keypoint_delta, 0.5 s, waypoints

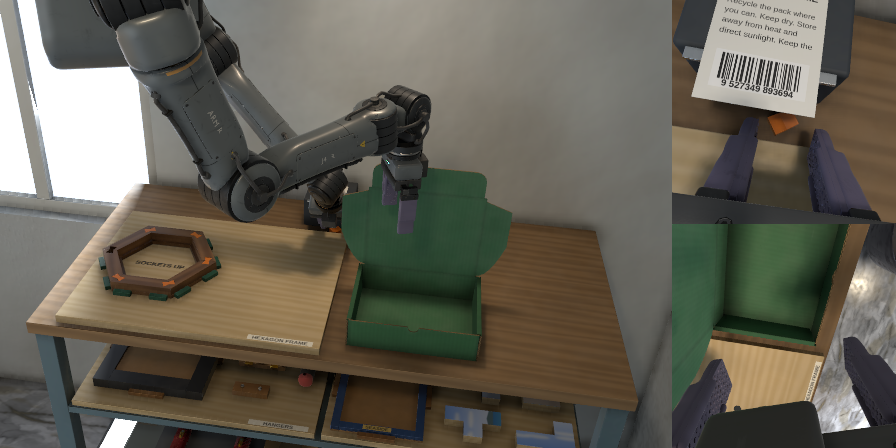R 138 736 1235, 0 100 0, 21 0 -98, 94. L 27 958 1552, 9 81 58, 99 -1 -15, 42. Base. Camera 1007, 2 53 85, 100 -3 0

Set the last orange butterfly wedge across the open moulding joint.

R500500500 L502523524 B500500500
